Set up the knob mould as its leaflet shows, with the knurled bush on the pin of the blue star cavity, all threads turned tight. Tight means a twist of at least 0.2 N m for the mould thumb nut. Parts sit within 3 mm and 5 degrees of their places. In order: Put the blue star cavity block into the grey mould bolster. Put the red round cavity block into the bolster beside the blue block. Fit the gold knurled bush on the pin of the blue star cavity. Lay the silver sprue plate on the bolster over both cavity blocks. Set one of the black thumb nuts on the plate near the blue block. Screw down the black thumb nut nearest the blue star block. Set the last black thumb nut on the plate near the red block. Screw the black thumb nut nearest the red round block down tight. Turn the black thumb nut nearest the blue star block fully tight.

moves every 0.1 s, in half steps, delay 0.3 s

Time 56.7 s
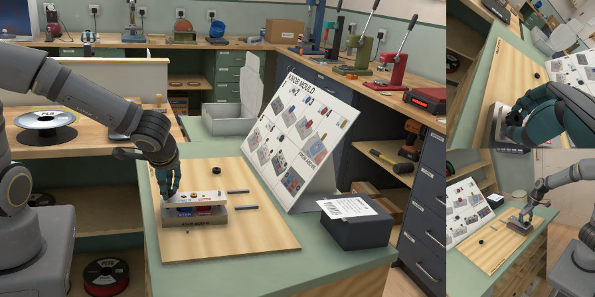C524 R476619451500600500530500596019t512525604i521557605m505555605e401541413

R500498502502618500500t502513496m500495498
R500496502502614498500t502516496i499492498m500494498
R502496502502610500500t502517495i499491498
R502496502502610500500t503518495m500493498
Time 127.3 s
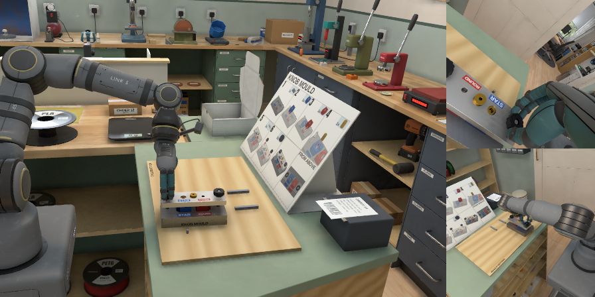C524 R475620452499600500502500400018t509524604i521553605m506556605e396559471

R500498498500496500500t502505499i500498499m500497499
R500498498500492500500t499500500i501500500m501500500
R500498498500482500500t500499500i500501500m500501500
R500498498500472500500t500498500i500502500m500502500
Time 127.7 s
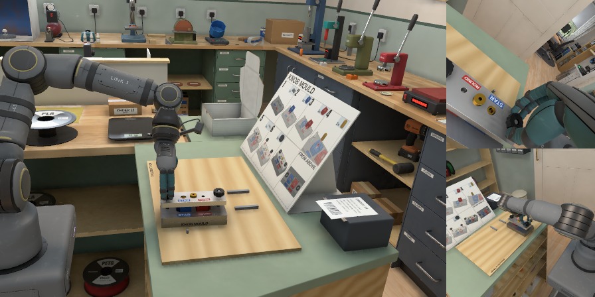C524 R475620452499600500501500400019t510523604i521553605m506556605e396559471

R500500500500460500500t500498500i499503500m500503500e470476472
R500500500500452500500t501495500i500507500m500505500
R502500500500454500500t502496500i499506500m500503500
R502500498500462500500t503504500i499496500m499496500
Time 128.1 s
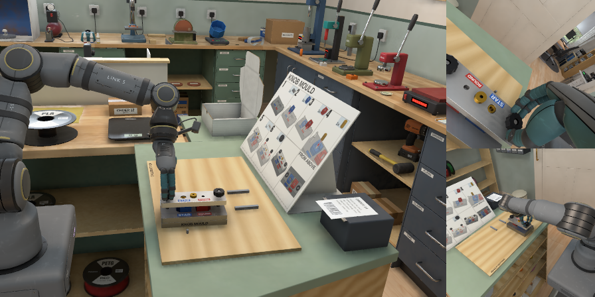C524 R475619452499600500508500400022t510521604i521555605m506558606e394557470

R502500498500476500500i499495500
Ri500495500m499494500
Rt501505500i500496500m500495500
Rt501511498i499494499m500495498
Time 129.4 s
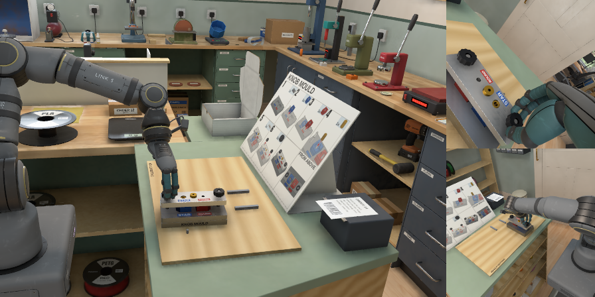C524 R475620452499600499534499406018t512524604i521553605m505555605e389554465

R500498498500534500500t507520493i497492497m499489496
R500500498500524500500t508517495i498493497m499490496
Rt508515496i498494498m499491497
Rt509515496
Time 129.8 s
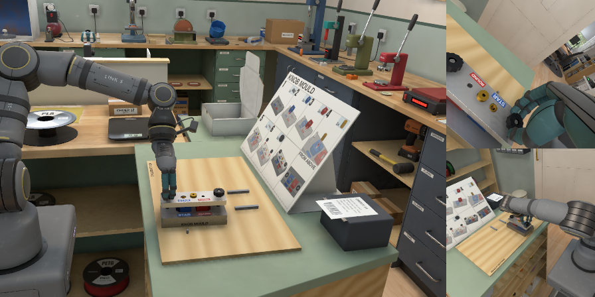C524 R475620452500600499512500401018t508524604i521553605m506556606e393557469

Rt509517495i498493498m499490496
Rt509519494i498492497
Rt506515496i499493498m499491497
R500498498500496500500t502505499i500498499m500497499
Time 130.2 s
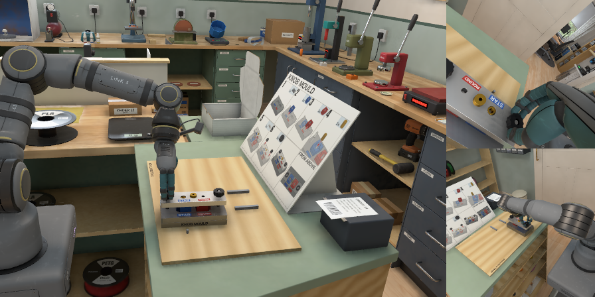C524 R476620452500600499501499400019t509523604i520553605m506556606e396558471

R500498498500492500500t499499500i500501500m500501500
R500498498500482500500t500499500i500502500m500502500
R500498498502472500500t500498500i499502500m500502500
R500500498502460502500t500498500i500502500m500502500
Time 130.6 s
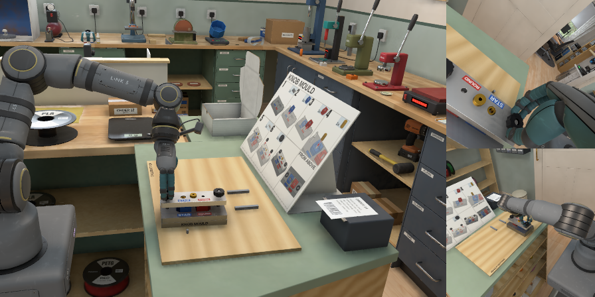C524 R475620452500600499502499400019t510523604i521553605m506556606e396558471

R500500498500452502500t501495500i500506500m500505500
R500500500500454500500t502496500m500503500
R500500500500460500500t503504500i500497500m500495499
R502500500500476500500i499495500
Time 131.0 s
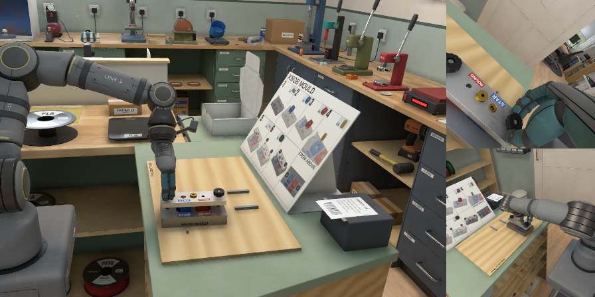C524 R475619452500600500517500401025t509521604i520556605m506559606e392556468

R502500498500488500500
Rt501505500i500496500m499500500
Rt502511497i499495498m499495498
Rt503522493i499489497m499489496
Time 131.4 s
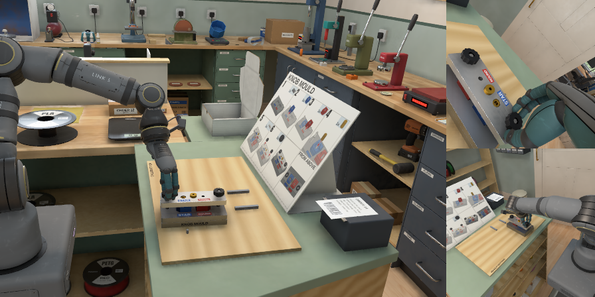C524 R475619452499600500540500408024t512521604i520557605m506557605e387553463

R502500498500502500500t503526490i498487496m500487495
R502498498500512500500t502520493i498490497m500490496
R502498498500524500500t502521492i498489496m500490496
R502498498500532500500
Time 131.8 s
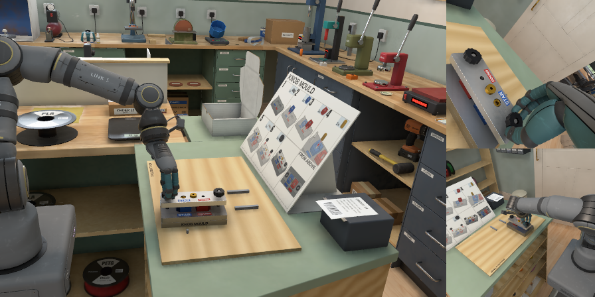C524 R475620452500600500542500409019t512524604i520555605m505556605e387553463

R502498498500534500500t503523492m499489496
R502498498500534500500t505526490i498488496m499487495
R502498498500534500500t506529488i498487496m499485494
R500500498500536500500t507530487i498487495e530512514
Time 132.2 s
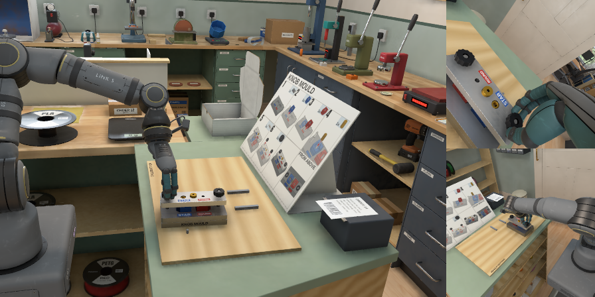C524 R475620452500600500529500404019t510524604i520554605m506555605e389554465

R499498496500534500500t508529488
R499498496500524500500t509527489i497489496m500486494
Rt510525490
Rt511524491i497491497m499487495
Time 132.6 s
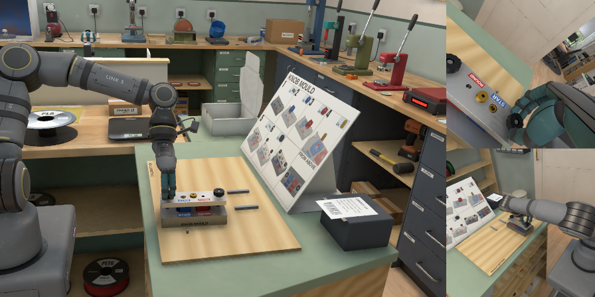C524 R475620452500600500509500400017t507524604i521553605m505556605e393557469

Rt511523492i498491497m498488495
Rt511522492i498492497
Rt508516495i498494498m500491497
Rt502506499i499498499m501497499
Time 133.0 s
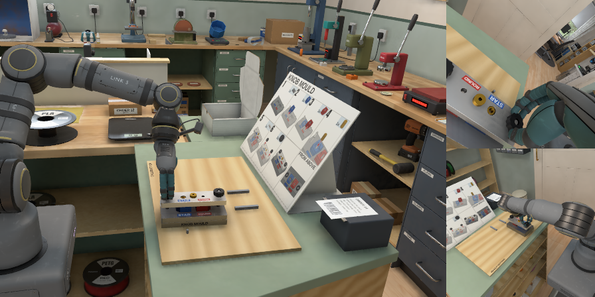C524 R475620452500600499501499400018t507524604i521553605m506556605e396558470

Rt499500500i500501500m501500500
Rt499499500i500501500m500501500
Rt500499500i500502500m500502500
Rt500498500i500502500m500503500
Rt501494500i500506500m500506500
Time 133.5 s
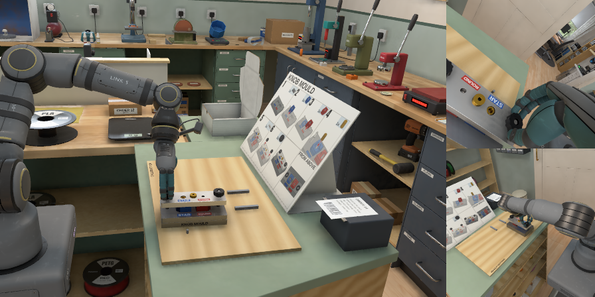C524 R475619452500600499501499400020t507522604i521554605m506556605e396558470

Rt503494500i500506500
Rt504496500i499505500m499503500
Rt504499500
hold
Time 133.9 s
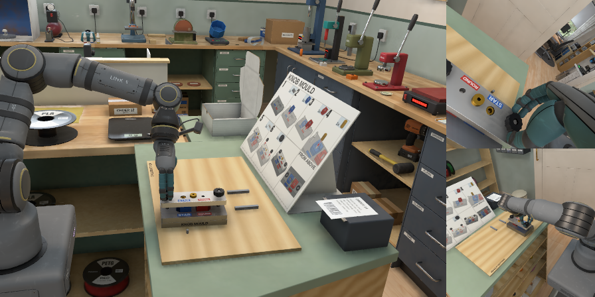C524 R475619452500600499501499400029t507518604i521559605m506561605e396558470

R502498500t502500500
R502494500
R500476498
R495454497t500497500i500504500m500503500
R482414491t500492500i500508500m500508500
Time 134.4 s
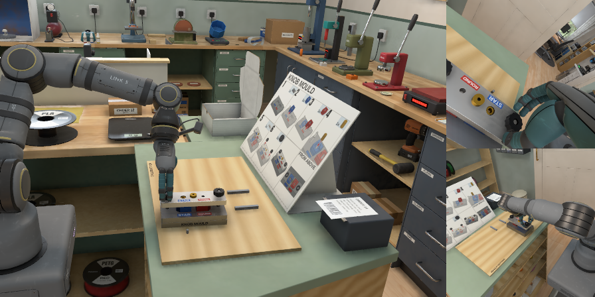C524 R475619452500600499501499400034t512516604i520562605m505563605e396558470

R469384488
R454376483
R447392480
R454430483
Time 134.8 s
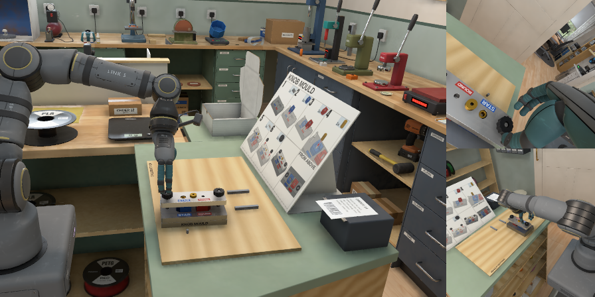C524 R474612452500600500501500400040t512513604i520566605m505566605e394556468

R467464486
R482488491
hold
hold
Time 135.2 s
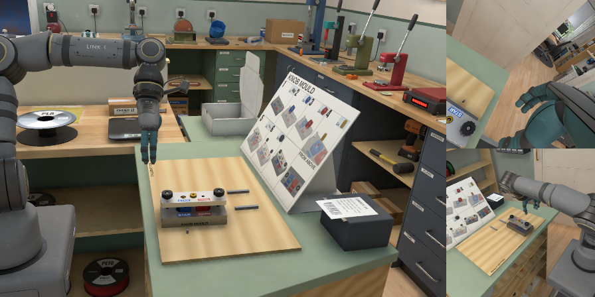C524 R466593449500600500501500400050t512508604i520570605m505571605e386552462

hold
hold
hold
hold
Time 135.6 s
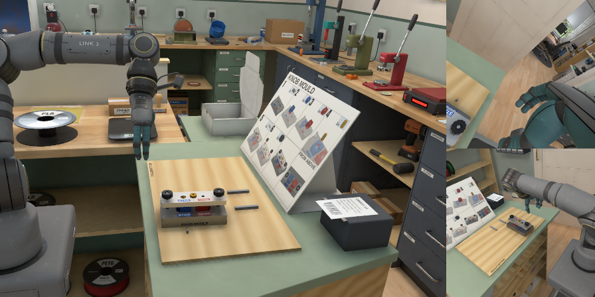C524 R463592448500600500501500400050t512508604i520570605m505571605e384552461

hold
hold
hold
hold
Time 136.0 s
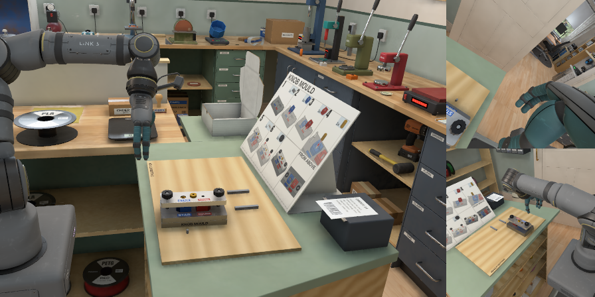C524 R463592448500600500501500400050t512508604i520570605m505571605e384552461

hold
hold
hold
hold
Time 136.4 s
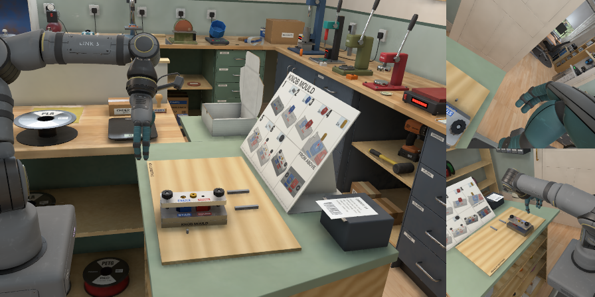C524 R463592448500600500501500400050t512508604i520570605m505571605e384552461

done
